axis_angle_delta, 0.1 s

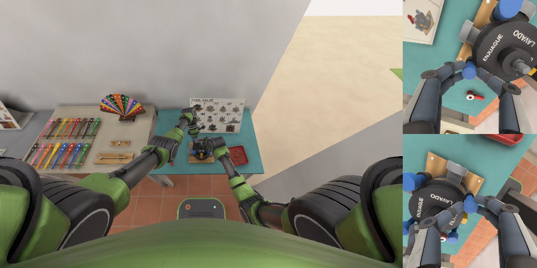R 474 -54 922, -4 -2 -100, -86 -51 5, 18, tips 0 -19 145, 12 15 146, -12 16 146. L 575 51 921, 4 1 -100, -92 -38 -4, 18, tips 0 19 145, 12 -16 146, -12 -16 146. Base. Head 0 60. Camera 102 0 1819, 50 0 -87, 0 -100 0

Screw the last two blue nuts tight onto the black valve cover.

right position: 0.2 0.1 0.4; rotation: 0.00 -0.02 1.00 10.5; gripper: 1.9; thumb: 0.0 -0.2 0.0; index: 0.0 0.2 0.0; middle: 0.0 0.2 0.0
left position: 0.1 -0.1 0.3; rotation: 0.00 0.01 1.00 11.6; gripper: 1.9; thumb: 0.0 0.2 0.0; index: 0.0 -0.2 0.0; middle: 0.0 -0.2 0.0
base: 0.0 0.0 0.0
head: -0.1 0.0
